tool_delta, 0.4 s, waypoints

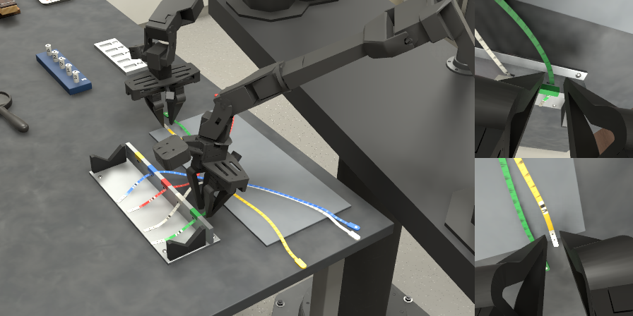R -140 834 1278, 0 100 0, -85 0 -53, 16. L -50 815 973, -20 97 -13, 54 0 -84, 24. Camera 859, 0 59 81, 100 -1 0

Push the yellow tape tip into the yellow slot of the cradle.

R500499508500500500501 L525522444505505524541
